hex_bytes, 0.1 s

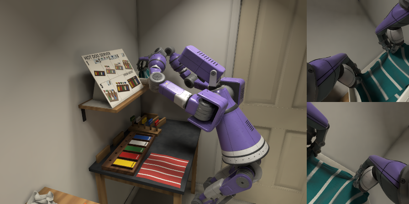R -43 273 1634, -41 89 20, -80 -45 40, 0, tips 16 36 123, 20 53 124, 5 48 125, -13 47 122. L -95 272 1487, -37 89 27, 72 46 -52, 0, tips 16 -42 123, 23 -54 126, 4 -54 124, -12 -49 122. Base. Camera 792, -1 34 94, 100 2 0

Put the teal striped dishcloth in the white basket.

80382B85B800800800FFF8008008008008008008008008008008008007F37DA851800800800FFF800800800800800800800800800800800800800800800
